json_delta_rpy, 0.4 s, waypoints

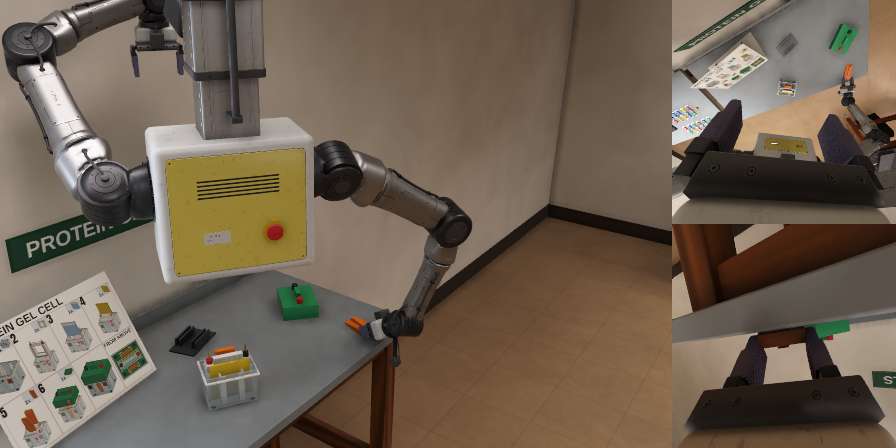R 312 -449 26, 82 23 -53, -27 96 0, 49. L 460 81 781, 1 0 -100, 0 -100 0, 94. Base. Camera -1279 225 1069, 87 -31 -38, -33 -94 1

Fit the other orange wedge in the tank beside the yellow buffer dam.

{"right": {"position": {"x": -0.4, "y": 0.9, "z": 17.5}, "grip": 0.41}, "left": {"position": {"x": 0.0, "y": 0.2, "z": 0.0}}}
